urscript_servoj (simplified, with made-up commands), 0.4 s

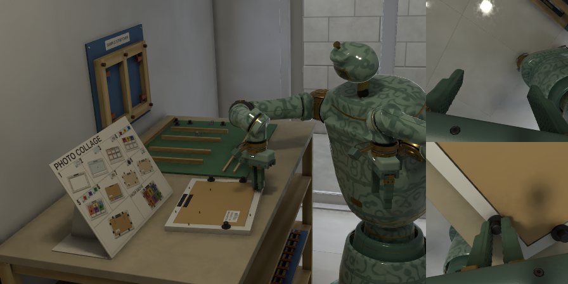R joints 108 19 -80 94 -132 125 7, 533 -49 41, 0 0 -100, 42 -91 0, 13. L joints 153 79 -108 124 -119 137 -29, 401 363 131, 1 0 -100, -42 -91 0, 86. Torso joints 162. Base. Camera 1357 1347 791, -41 -84 -35, -89 45 -6
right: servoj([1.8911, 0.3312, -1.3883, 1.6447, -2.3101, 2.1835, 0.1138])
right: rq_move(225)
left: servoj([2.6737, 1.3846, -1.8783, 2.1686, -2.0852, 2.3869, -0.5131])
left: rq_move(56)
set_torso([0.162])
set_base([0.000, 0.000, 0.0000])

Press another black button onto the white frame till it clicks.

right: servoj([1.8792, 0.3327, -1.3925, 1.6465, -2.3166, 2.1718, 0.1198])
right: rq_move(255)
